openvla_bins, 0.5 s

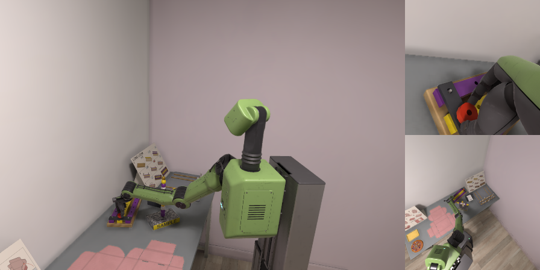R -464 445 1388, -7 96 26, -62 -25 74, 14, tips 13 26 125, 17 65 125, 7 44 71, -10 41 64. Base. Camera 895, 6 -96 -26

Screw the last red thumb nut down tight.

128 128 128 128 128 128 50 117 121 129 136 134 129 128 128 128 128 128 128 128 128 128
